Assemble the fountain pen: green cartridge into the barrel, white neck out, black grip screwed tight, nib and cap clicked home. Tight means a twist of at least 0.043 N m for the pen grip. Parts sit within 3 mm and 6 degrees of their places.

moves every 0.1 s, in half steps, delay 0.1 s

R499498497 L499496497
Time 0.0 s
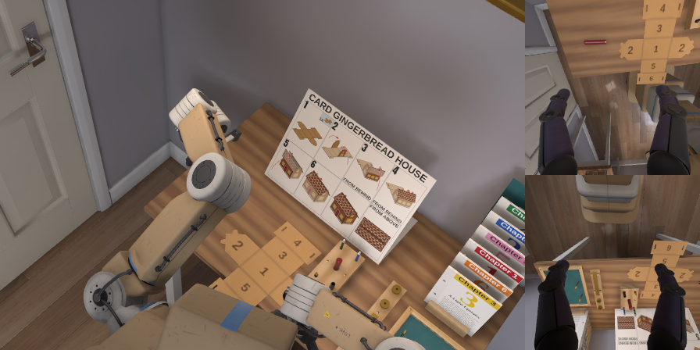C557 R550852369500600500430500572126t500426646i500574647e584768330 L500839461500600500570500428126t500575646i500426647e505757407

hold
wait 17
R501504496e505518503 L501504496e508520506
R501518496e510548510 L501518496e519550511
R499534497e511570512 L499534497e523574516
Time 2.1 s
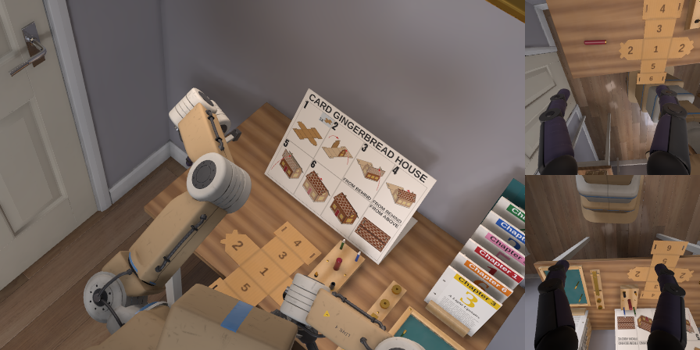C557 R550853369500600500430500572126t500426646i500574647e584770330 L500840461500600500570500428126t500575646i500426647e506758407

R501542498e506566512 L499542497e517574514
R499544497e503552507 L498544496e509558508
R498534496e501540503 L499534494e501542506
R499518494e500526500 L499516494e496528502
hold
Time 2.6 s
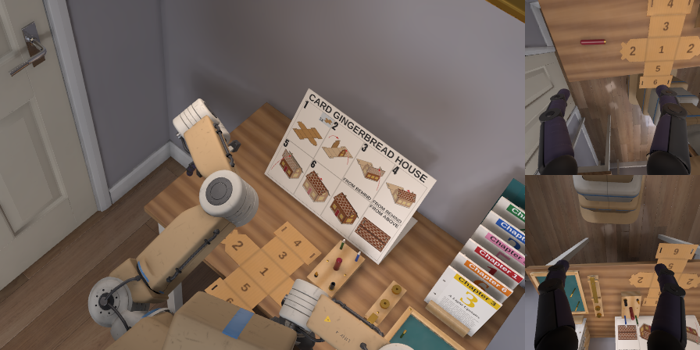C557 R550864369500600500430500572126t500426646i500574647e586785332 L500851461500600500570500428126t500575646i500426647e510774409

hold
hold
hold
hold
B500504502
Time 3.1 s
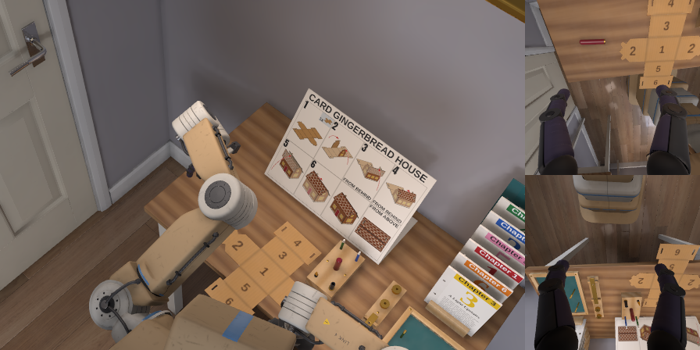C557 R550865369500600500430500572126t500426646i500574647e586786332 L500851461500600500570500428126t500575646i500426647e510776409

B502515509
B503530518
B504543526
B505550530
B505553531
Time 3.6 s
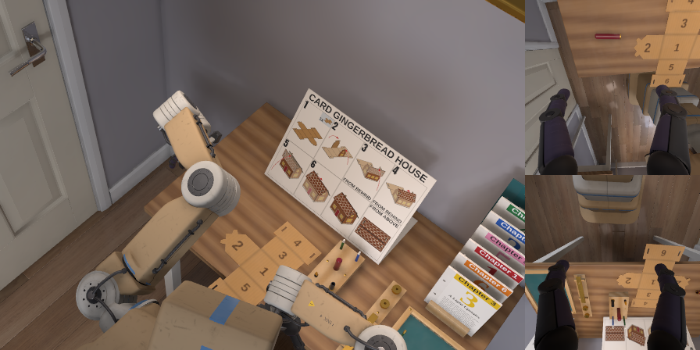C557 R540865380500600500427500568126t500426646i500574647e577787346 L485851470500600500573500432126t500575646i500426647e497776419

B505549529
B504540524
B503528517
B502513508
B505507505
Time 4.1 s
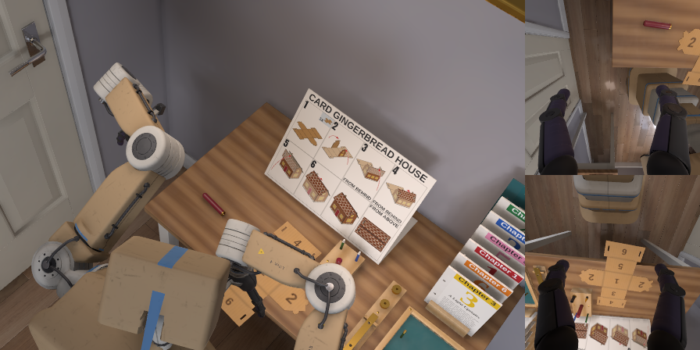C557 R517865402500600500421501561126t500426646i500574647e560787370 L455852486500600500579499439126t500575646i500426647e473776435

B512511508
B521518513
B529525518
B534530522
B537533524
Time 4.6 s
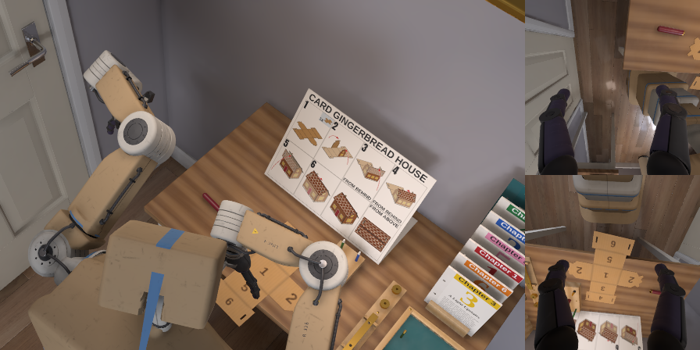C557 R514865415500600500418500557126t500426646i500574647e556787386 L448851496500600500582500443126t500575646i500426647e467776448

B537534524
B536533524
B534530523
B529525519
B521518513
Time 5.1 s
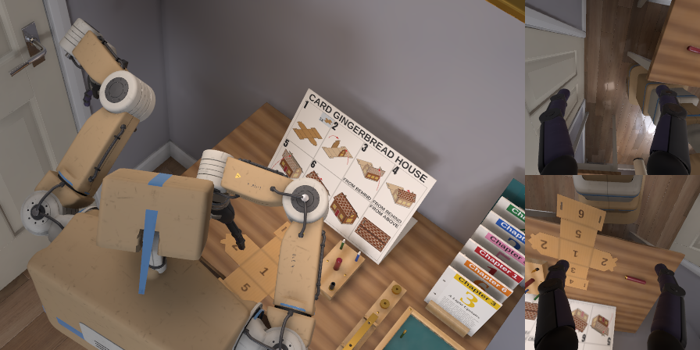C557 R504865445500600500413500550126t500426646i500574647e549786419 L430852520500600500587500450126t500575646i500426647e455776472

B513511508
hold
hold
hold
hold
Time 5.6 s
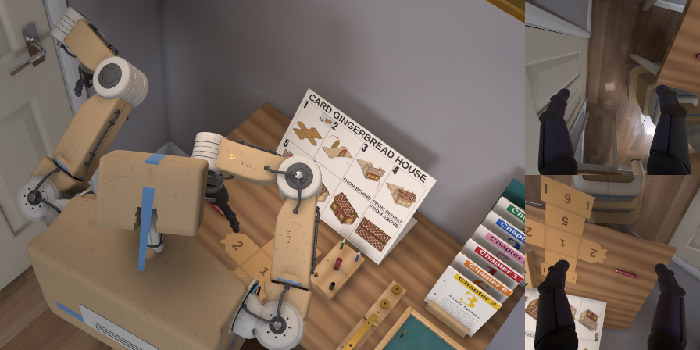C557 R501865453500600500412500547126t500426646i500574647e547786429 L425851526500600500588500453126t500575646i500426647e451775479

hold
hold
hold
R515498496500498500500t500503500i500497500e511492495
R531498497500496500500t500512500i500488500e525480488
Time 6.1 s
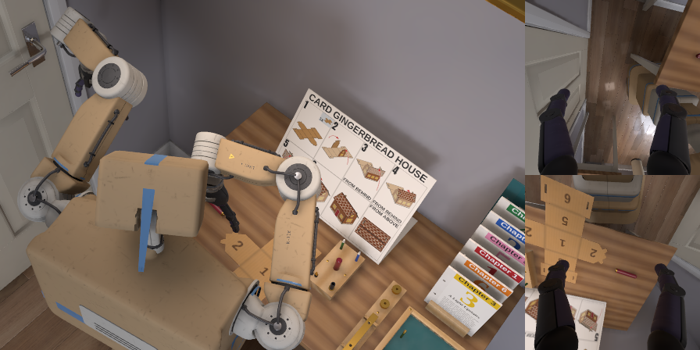C557 R501865453500600500412500547126t500426646i500574647e546787429 L425852526500600500588500453126t500575646i500426647e451776479

R558498496500494500500e546468478
R583498496500490500500t500510500i500489500e560460469
R598498495500488500500t500507499i500490499e566458460
R607498493500488500500t500506500i500489500e572474459
R607498493500486500500t500506500i500489500e573490461
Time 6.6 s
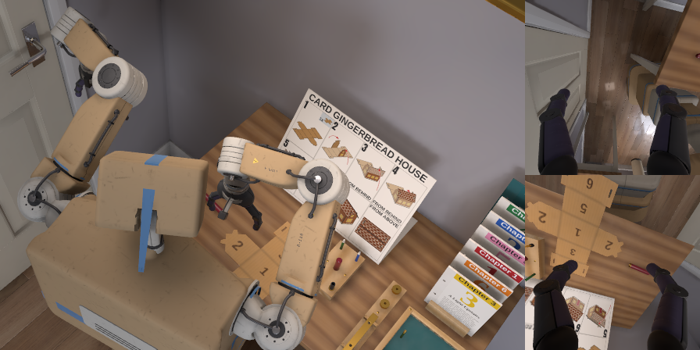C557 R519865453500600500409500540102t500440646i500559647e560777422 L425851526500600500588500453126t500575646i500426647e451776479

R609498497500486500500t500506500i500488499e570498461
R609498497500488500500t500507500i500488495e562502463
R605500495500488500500t500507500i500488490e553500461
R608500494501486498500t500508500i500487485e549502461
R607500496501486498500t500508497i500489489
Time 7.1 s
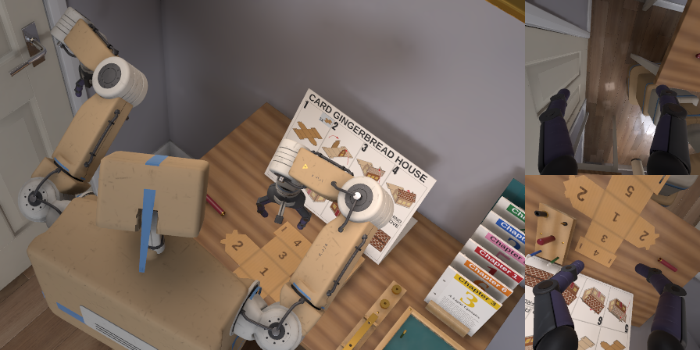C557 R548866452499600500404499529073t500450646i500540642e579776410 L425852526500600500588500453126t500575646i500426647e451776480

R608504494501486498500t500508493i500490493
R603512495499488497500t500508490i500490497
R590528496499490497500t500512487i500488499
R577546497501490498500t500511490i500495500
R563556497501492498500t500509494i500495500
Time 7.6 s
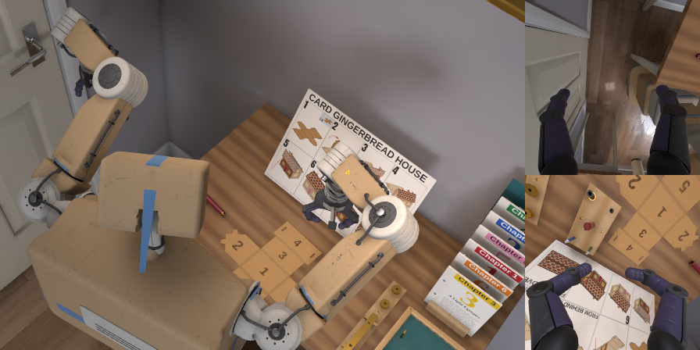C557 R577869452499600500401499517043t500464636i500523630e590780402 L425851526500600500588500453126t500575646i500426647e451776479

R551558496501494498500t500506498i500497500e520548506
R536546498501496498500t500505500e517548507
R521528498501498498500t500505500
R509512497
Rt500504498i500496498
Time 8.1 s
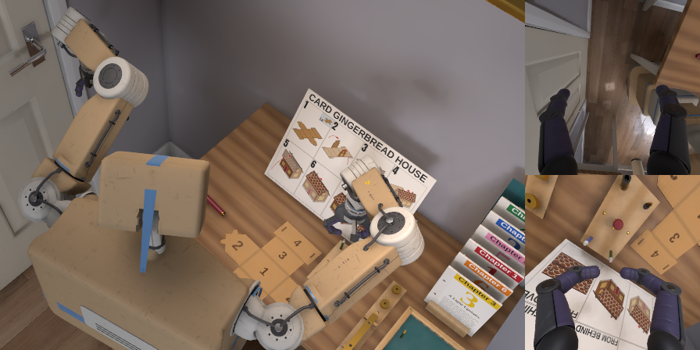C557 R590883452499600500401499511026t500475630i500518631e595790402 L426851526500600500588500453126t500575646i500426647e451776479

Rt500504500i500499500
Rt500504500i500500501
Rt500501500i500499500
Rt500502499i500496498
R497496498t500501500i500501500
R497494498
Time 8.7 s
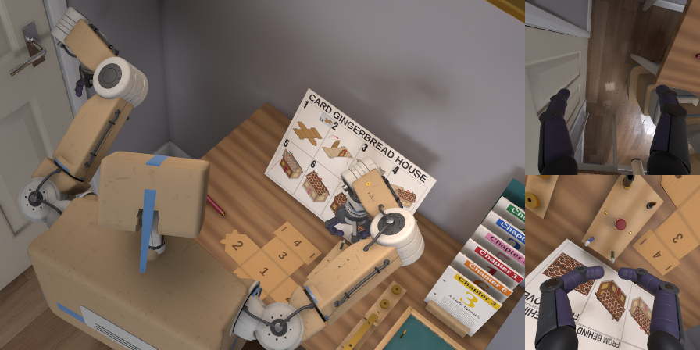C557 R590883452500600500401500511017t500481629i500514629e595790402 L426851526500600500588500453126t500575646i500426647e451776479

hold
hold
hold
L499502497t500488500i500512500
L499504497e496498502
Lt500489500i500511500
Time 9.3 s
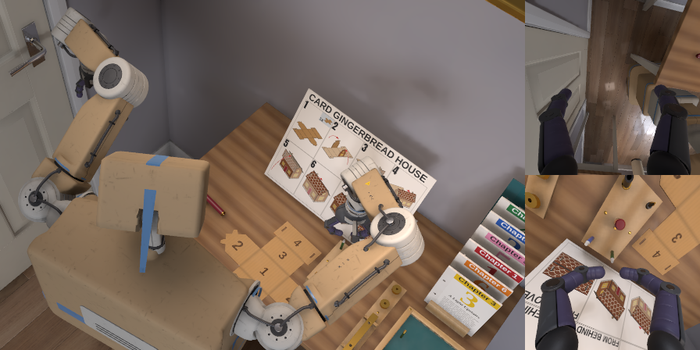C557 R590883452500600500401500511019t500482630i500517630e595790401 L426852526500600500588500453120t500568647i500432647e451776479

Lt500493499i500510499
Lt500494500i500511500
Lt500494500i500511500
Lt500494500i500512500
Lt500493500i500512496
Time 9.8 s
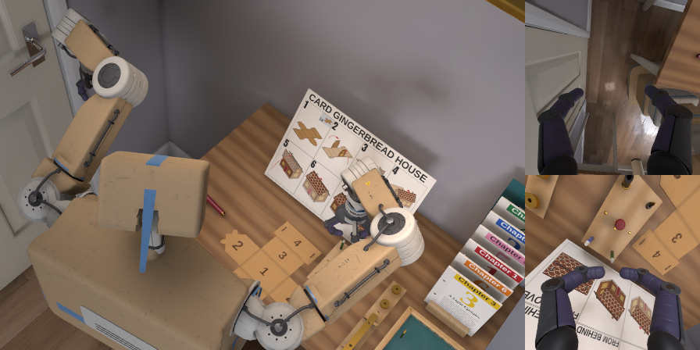C557 R590883452500600500401500511019t500482630i500517630e595790402 L426852526500600500588500453091t500556646i500449647e451775479

L498496496t500493500i500512492
L496496495t500492500i500513485
Lt500492497i500511487
Lt500492494i500510491
Lt500492491i500510497
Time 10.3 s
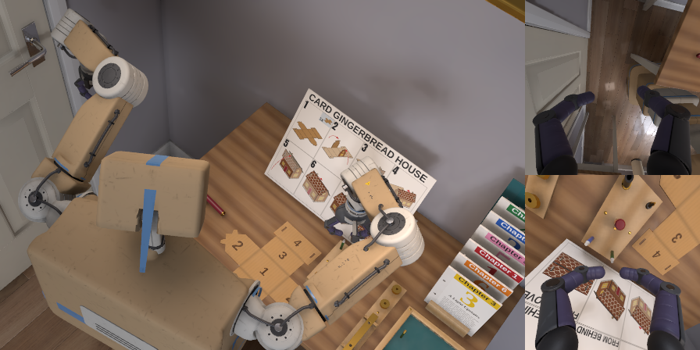C557 R590883452500600500401500511019t500482630i500517630e595790402 L425852526500600500588500453059t500544645i500469632e451775479

Lt500489488i500506499
Lt500489489i500505500
Lt500491493i500503500
Lt500494497
Lt500495499
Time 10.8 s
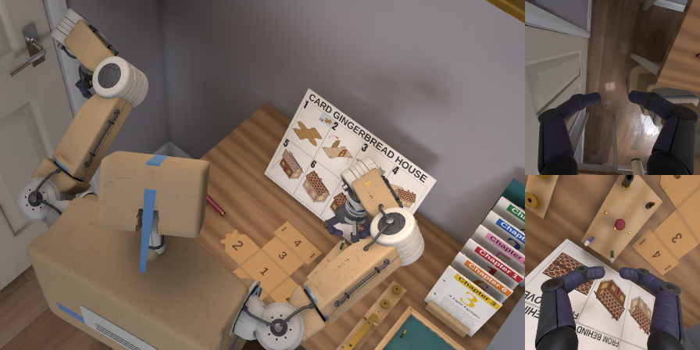C557 R590883452500600500401500511019t500482630i500517630e595790402 L425852526500600500588500453036t500529630i500477630e451775479

Lt500495500
L500498500t500496500
L508508513505508496500e495500504
L519518525509516494500e492500504
L527524535513520492500e492504509
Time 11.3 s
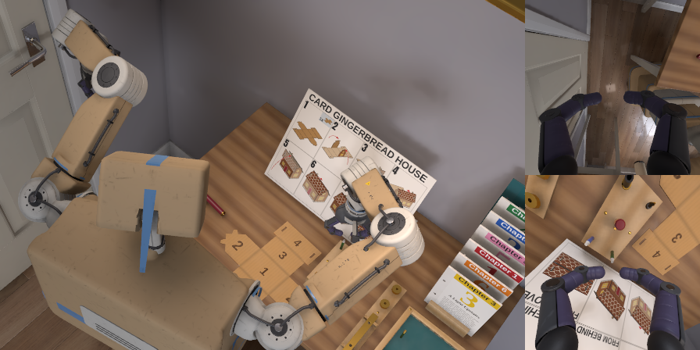C557 R590883452500600500401500511019t500482630i500517630e595790402 L427854528502600502586500449029t500523630i500478630e450775479

L529528542516522491500e494514513
L532534549518526491500
L534534550521526490500
L535536551521528490500
L537536552523528491500
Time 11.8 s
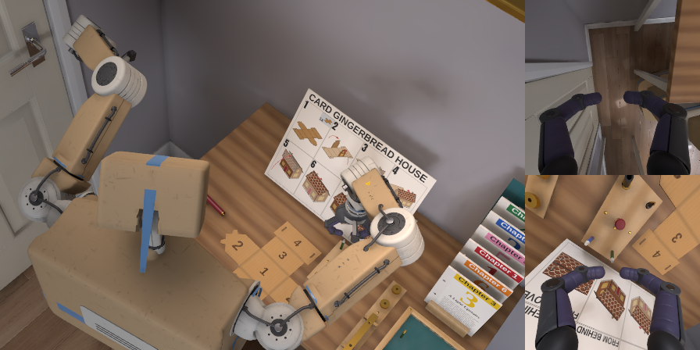C557 R590883452500600500401500511019t500482630i500517630e595790401 L436863541511598515572502431029t500523630i500478630e449779482

L537538552525528493500
L537538552525528493500
L535536551523526494500
L535536551525526495500
L535536551527526496500
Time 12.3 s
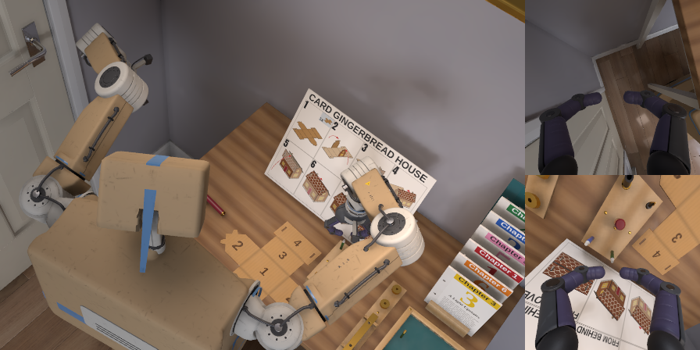C557 R590883452500600500401500511019t500482630i500517630e595790401 L447873557523593530552514416029t500523630i500478630e449789488

L533534547525524495500
L531530543524520497500
L526528540523518499500
L523524533520516499500e488536514
L519518525516512499500e487528513
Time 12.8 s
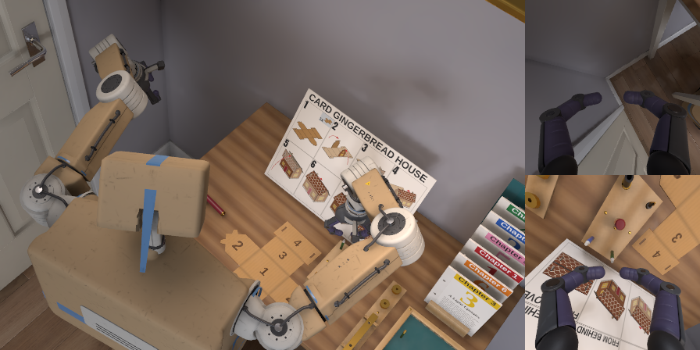C557 R590883452500600500401500511019t500482630i500517630e595790401 L455883570532584543535532412029t500523630i500478630e447801491

L510508514508506498500
hold
L501498496
hold
hold
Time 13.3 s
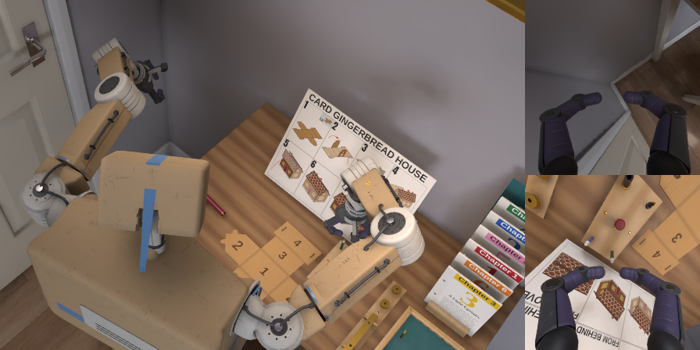C557 R590883452500600500401500511019t500482630i500517630e595790401 L458885573534582546532536412029t500523630i500478630e446804493

L497498498e506524499
Le515542496
Le516550494
Le512550494
Le506550495
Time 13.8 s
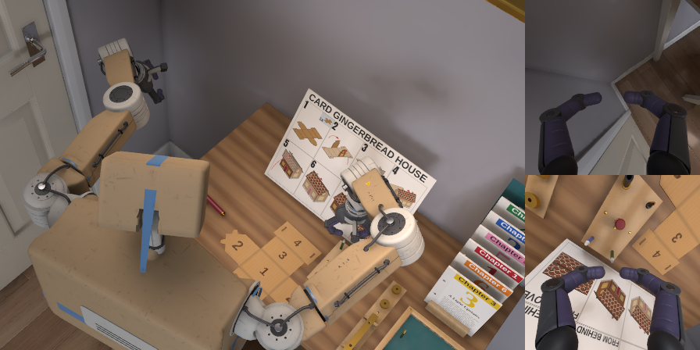C557 R590883452500600500401500511019t500482630i500517630e595790401 L457885573534582546532536412029t500523630i500478630e449811492

Le505550493
Le502548494
Le500546493
L498496499503502499500e498550492
Le494552491
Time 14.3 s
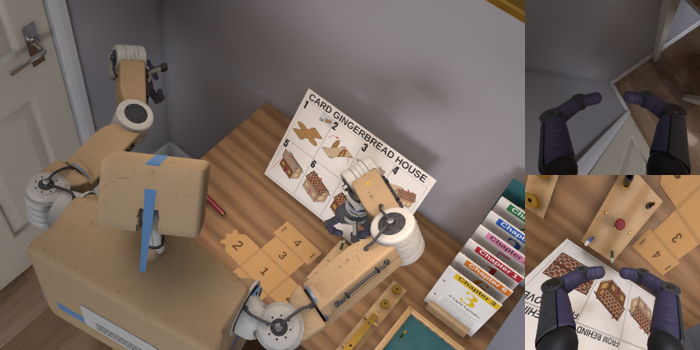C557 R590883452500600500401500511019t500482630i500517630e595790401 L458885573534582546532536412029t500523630i500478630e451824489

Le492550490
Le488550489
Le486552488
Le485550487
Le483548486
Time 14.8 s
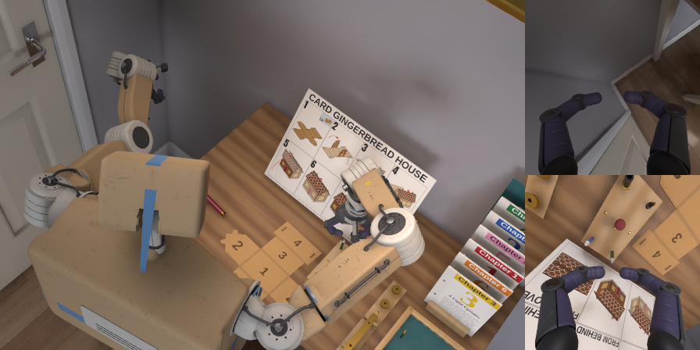C557 R590883452500600500401500511019t500482630i500517630e595790401 L458885573534582546531536412029t500523630i500478630e448838486

L497496498e480544486
Le480540486
Le481534489
hold
Le495508497
